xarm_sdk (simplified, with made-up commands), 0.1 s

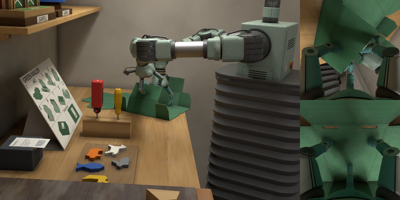R 554 -99 877, -1 1 -100, -86 51 1, 96, tips 0 -56 147, 49 28 146, -48 28 147. L 553 9 978, -1 -45 -89, 86 -45 22, 52, tips 0 34 135, 29 -16 135, -30 -17 135. Base. Camera -312 1636 1438, 45 -85 -27, -88 -48 5
right.set_servo_cartesian([554.3, -99.3, 877.1, 179.3, 0.2, -120.6])
right.set_gripper_position(576)
right.move_thumb(0.0, -55.9, 146.5)
right.move_index(49.2, 28.5, 146.4)
right.move_middle(-48.2, 28.0, 146.7)
left.set_servo_cartesian([552.5, 8.8, 977.9, 166.0, 23.2, 56.7])
left.set_gripper_position(309)
left.move_thumb(0.0, 34.5, 135.3)
left.move_index(28.8, -16.1, 135.0)
left.move_middle(-29.7, -16.9, 134.9)
base.move(0.0, 0.0, 0.0)

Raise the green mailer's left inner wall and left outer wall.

right.set_servo_cartesian([553.0, -100.2, 870.6, 179.6, 0.9, -120.5])
right.set_gripper_position(559)
right.move_thumb(0.0, -56.0, 146.8)
right.move_index(44.3, 26.4, 148.3)
right.move_middle(-49.0, 27.3, 147.2)
left.set_servo_cartesian([554.1, 43.4, 992.5, 165.7, 23.4, 56.7])
left.set_gripper_position(306)
left.move_thumb(0.0, 33.7, 135.1)
left.move_index(28.9, -16.1, 134.7)
left.move_middle(-29.5, -16.6, 135.0)
base.move(0.1, 0.1, 0.0)
